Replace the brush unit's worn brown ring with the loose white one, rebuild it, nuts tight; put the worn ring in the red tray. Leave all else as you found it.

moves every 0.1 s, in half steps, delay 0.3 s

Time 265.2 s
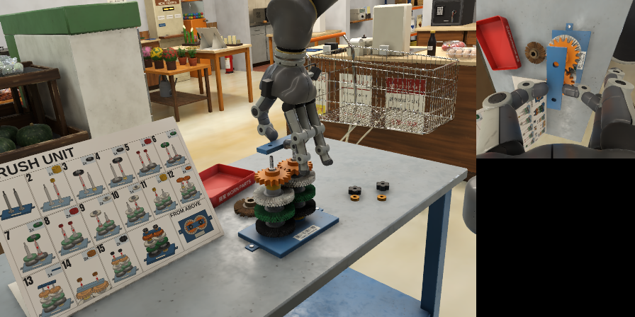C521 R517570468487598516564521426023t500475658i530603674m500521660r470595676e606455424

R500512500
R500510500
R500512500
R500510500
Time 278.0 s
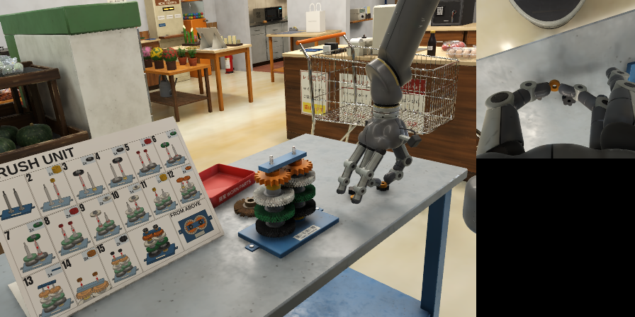C521 R582612496498600500408498461013t500479658i530600674m500515660r470600673e603461445

hold
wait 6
R486476501500508500500
R469450503500520500500
R452426502500528500500
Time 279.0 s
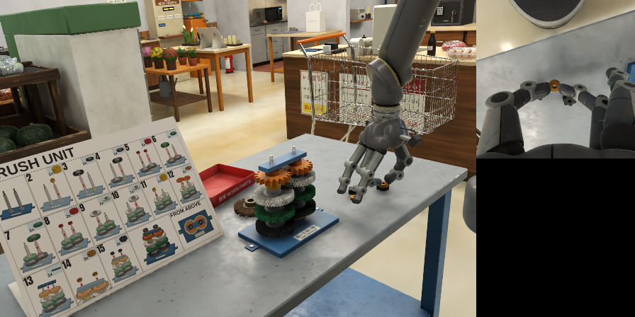C521 R582612496498600500408498461013t500479658i530600674m500515660r470600673e603461445

R443412503498534499500
R439406505498538499500
R438406501500540500500
R431412493500542500500
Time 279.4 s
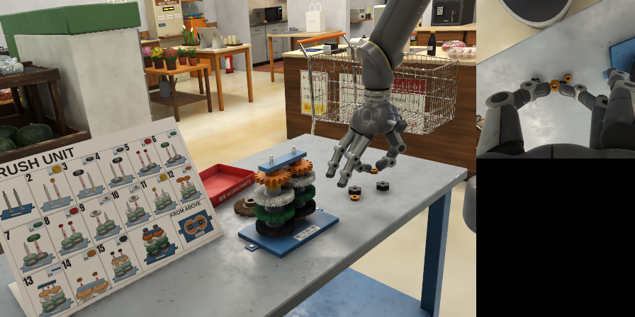C521 R574600497498600500403498477013t500479658i530600674m500515660r470600673e605458438

R423420484498544499500
R415436472498544499500
R408452458500544500500
R408470445500542500500
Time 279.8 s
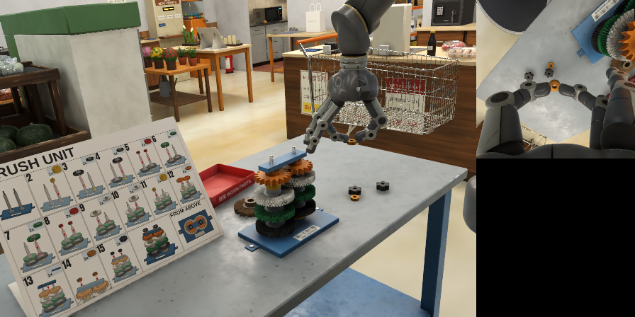C521 R560580496498600501400498508013t500479658i530600674m500515660r470600673e609455430

R407484437500540500500
R408494432500540500500
R409498431499538502500e457514477
R412500431499538502500
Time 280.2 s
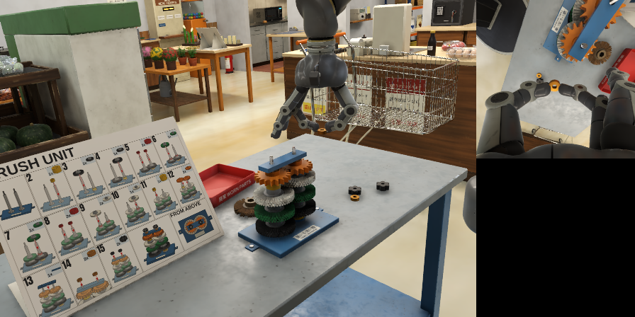C521 R540570486499600501409499541013t500479658i530600674m500515660r470600673e606455426

R417500434500536500500
R434500448500528500500
R452500464499520502500
R477500481
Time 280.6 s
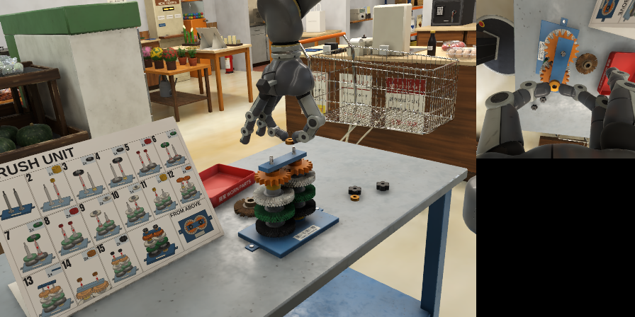C521 R520570470500600502425499566013t500479658i530600674m500515660r470600673e596458421

R494500495500502503500
hold
hold
hold
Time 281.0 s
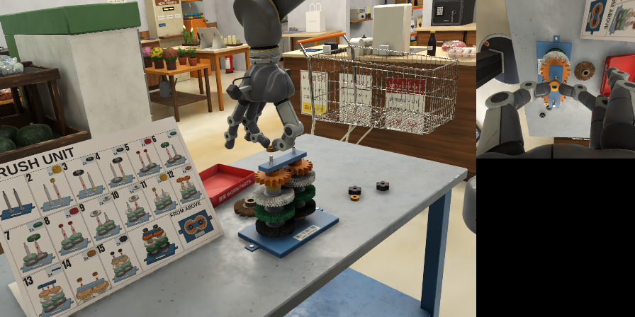C521 R512570464500600501434499575013t500479658i530600674m500515660r470600673e590460418

hold
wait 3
R499506502
R499512502
R499514502
